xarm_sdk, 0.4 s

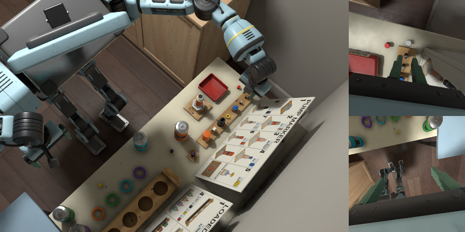R 333 -275 281, 0 0 -100, 0 -100 0, 110. L 636 403 53, 1 0 -100, 100 -4 1, 22. Base. Camera 765 -255 1328, -21 28 -94, 74 67 3
right.set_servo_cartesian([332.9, -275.5, 280.9, 180.0, 0.0, 0.0])
right.set_gripper_position(850)
left.set_servo_cartesian([636.5, 402.6, 52.5, 179.6, 0.1, 87.6])
left.set_gripper_position(170)
base.move(0.0, 0.0, 0.0)

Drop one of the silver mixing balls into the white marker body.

right.set_servo_cartesian([332.8, -275.5, 280.8, 180.0, 0.0, 0.0])
left.set_servo_cartesian([635.9, 401.6, 45.2, 179.5, 0.2, 87.7])
